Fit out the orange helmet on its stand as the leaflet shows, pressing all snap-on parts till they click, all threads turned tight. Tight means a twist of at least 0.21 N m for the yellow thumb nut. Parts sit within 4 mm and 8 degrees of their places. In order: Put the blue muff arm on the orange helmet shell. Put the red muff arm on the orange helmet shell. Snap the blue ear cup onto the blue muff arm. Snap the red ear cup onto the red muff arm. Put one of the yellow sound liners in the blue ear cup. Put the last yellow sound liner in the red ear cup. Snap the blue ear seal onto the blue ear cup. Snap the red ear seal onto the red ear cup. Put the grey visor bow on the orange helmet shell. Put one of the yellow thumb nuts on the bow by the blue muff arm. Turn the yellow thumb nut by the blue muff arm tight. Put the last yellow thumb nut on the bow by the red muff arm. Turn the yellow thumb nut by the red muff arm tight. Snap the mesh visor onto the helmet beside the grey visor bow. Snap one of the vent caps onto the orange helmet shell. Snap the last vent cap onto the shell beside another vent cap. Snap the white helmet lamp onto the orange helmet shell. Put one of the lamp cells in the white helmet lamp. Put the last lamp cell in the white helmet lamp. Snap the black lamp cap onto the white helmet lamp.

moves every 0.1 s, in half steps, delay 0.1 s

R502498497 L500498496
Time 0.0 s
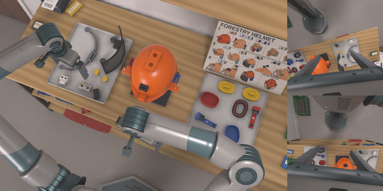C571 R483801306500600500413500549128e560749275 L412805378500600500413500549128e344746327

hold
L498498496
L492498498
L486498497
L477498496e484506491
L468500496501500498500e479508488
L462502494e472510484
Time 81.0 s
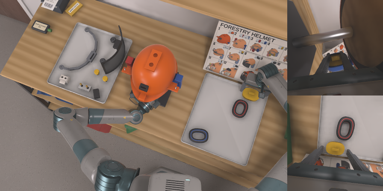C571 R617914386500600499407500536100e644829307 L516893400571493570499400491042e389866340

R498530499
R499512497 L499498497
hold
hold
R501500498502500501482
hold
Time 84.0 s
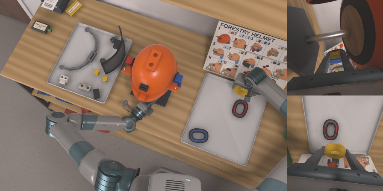C571 R597899387503599517413494548085e646823307 L507894388571493570496400495042e381864333

R345454502538530506500 L524492424457500458500
R343466501537530507500 L549486426447500447500
R341474500534530510500 L569482431440498439500
R344480499529526510500 L592474444429496430500e583588503
R352484497523522508500 L609468461420494422500e610596509
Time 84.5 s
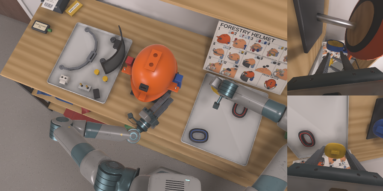C571 R567892387504592539424478561085e636824316 L516892375568493573461412528042e388876331

R371490496 L619462480415492420500e629596516
R396492494 L619460496417488423500e642590513
R431494496 L606464507426488435500e634576511
L588468511440490448500e617558509
L560478508462492465500e579536506
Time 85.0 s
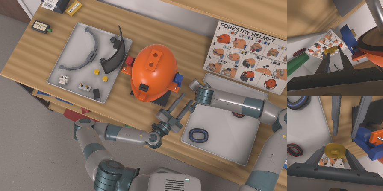C571 R547891387505590544429472564085e623826325 L537885375561501579426464557042e413892333

Le544518504
L513494501492498493500
hold
R499498497
hold
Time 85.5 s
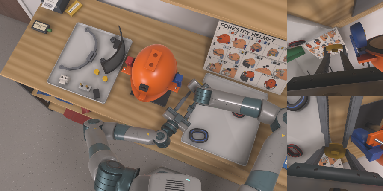C571 R547891387505590544429472564085e623826326 L541884376559503580423475558042e418894334

L503498502
L517496519498500499500
L534496538497498498500
L543496550
L545498551
L531500538e530490524
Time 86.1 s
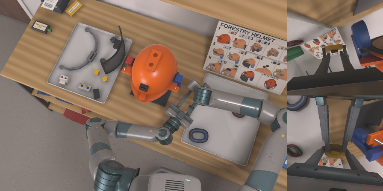C571 R547891386505590544429472564085e622826326 L546884382559504581422477558042e424894337

L518498524
hold
L503498502
hold
hold
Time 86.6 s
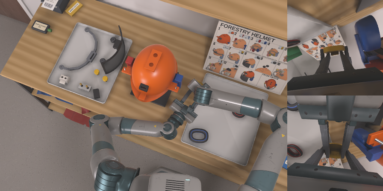C571 R547891386505590544429472564085e622826326 L549883386559504581422477558042e426893339

L501500498500500500478
hold
hold
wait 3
R499496497500500500515
hold
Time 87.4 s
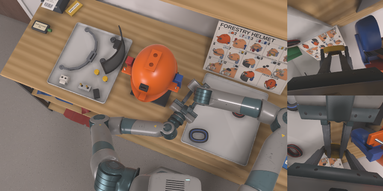C571 R547891387505590544429472564090e622826326 L549884386559504581422477558031e426893339

hold
hold
R500488491
R498470483
R499450474
R497438469
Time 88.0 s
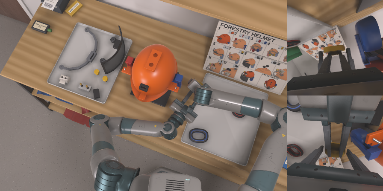C571 R547887385505590544428472564100e623824326 L549884386559504581422477558031e426893339

R497430464 L483498481501498503500
R501422457 L454502456505492507500
R512420438493488496500 L417510432513482517500e465526453
R532424408482468487500 L382516420524466530500e464538434
R548442375471452482511 L357520424531456543500e462540428
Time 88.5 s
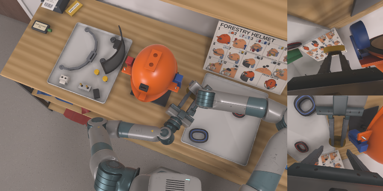C571 R548873375504591542425475561100e627814324 L539885378553504585420468551031e421896333

R558470353463442479500 L339526439533450555500e456532427
R557502339460440482500 L327532460532448562500e441516437
R550532335458440485500 L320536481529452567500e426498449
R529562344457442492500 L317536502527456570500e410476465
R503594361456446496500 L318534521525460574500e399456480
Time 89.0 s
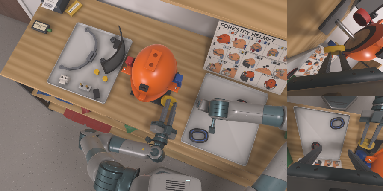C571 R558873346503598520405496530111e639810314 L507891370523501597431430517031e409898321

R474614391462454499500 L322526542523464577500e397438495
R452626427469464501500 L330518565523468582500e401424508
R440620457478478502500 L352506587520470583500e420424524
R441606478487488502500 L386496608517470581500e450434536
R453578490 L430492616511474566500e486454545
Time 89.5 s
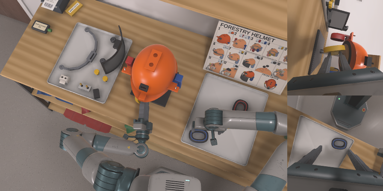C571 R551896332501600501400501508111e634825318 L476895382504493600475403495031e391885323

R472546493 L474492612507480545500e516474548
R489522496 L508492603502488524500
L529494595500494512500
L536496591
L539498589
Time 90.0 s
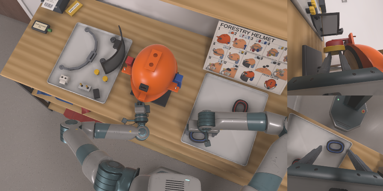C571 R547902332500600500400500507111e631830320 L475894403496491599496401491031e395882331

L532498573e535496536
L522496547
L512496520
hold
hold
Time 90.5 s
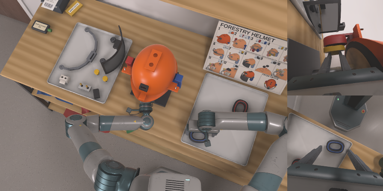C571 R547902332500600500400500507111e631830320 L479894413496491600496400491031e400882336

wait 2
L501496498
L500492500
L498488499500502500500
L497486501
L497488501
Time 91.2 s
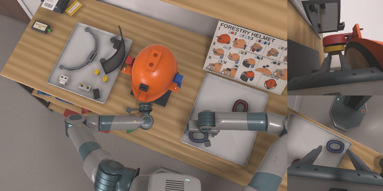C571 R547902332500600500400500507111e631830320 L479893413497491600496400491031e399881336

L495492502
L492496502
L487496502
L486498504
L486498504
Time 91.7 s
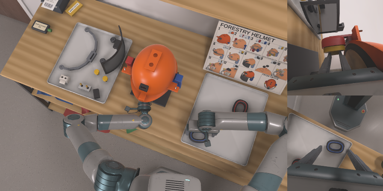C571 R547902332500600500400500507111e631830320 L477893414497491600496400491031e397880336

L486498504
L486498504
L486498504
L486496504
L486496504
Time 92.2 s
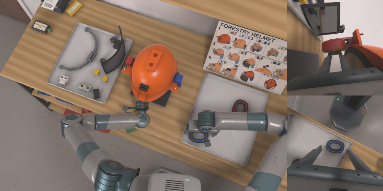C571 R547902332500600500400500507111e631830320 L474893415497491600496400491031e395878335

L486496504
L488498505
L486498504
L489498503
hold
